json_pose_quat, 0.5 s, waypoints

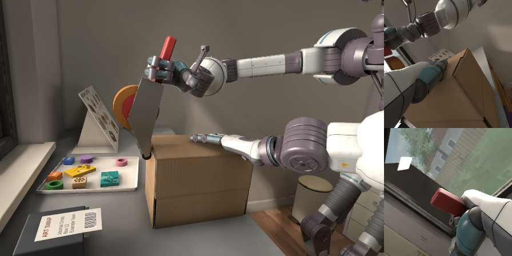R 877 77 1172, 16 99 1, 98 -16 8, 31, tips 0 -3 151, 28 47 84, 7 51 82. L 713 73 905, 18 -40 -90, -37 82 -44, 33, tips 65 -130 92, 38 -178 119, 6 -190 126. Base. Camera 998 587 1177, -33 -91 -25, -94 32 7
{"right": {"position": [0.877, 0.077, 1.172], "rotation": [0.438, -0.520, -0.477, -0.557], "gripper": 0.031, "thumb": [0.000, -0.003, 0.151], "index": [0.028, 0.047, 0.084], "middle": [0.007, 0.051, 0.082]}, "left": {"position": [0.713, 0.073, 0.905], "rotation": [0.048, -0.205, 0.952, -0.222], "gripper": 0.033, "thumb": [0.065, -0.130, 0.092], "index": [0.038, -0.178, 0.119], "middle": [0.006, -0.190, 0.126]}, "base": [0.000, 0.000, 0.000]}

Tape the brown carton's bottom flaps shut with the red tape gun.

{"right": {"position": [0.833, 0.080, 1.176], "rotation": [0.387, -0.460, -0.520, -0.607], "gripper": 0.033, "index": [0.031, 0.052, 0.086], "middle": [0.008, 0.049, 0.076]}, "left": {"position": [0.713, 0.076, 0.895], "rotation": [0.042, -0.204, 0.958, -0.199], "gripper": 0.018, "thumb": [0.064, -0.130, 0.092], "index": [0.038, -0.176, 0.117], "middle": [0.007, -0.179, 0.137]}}
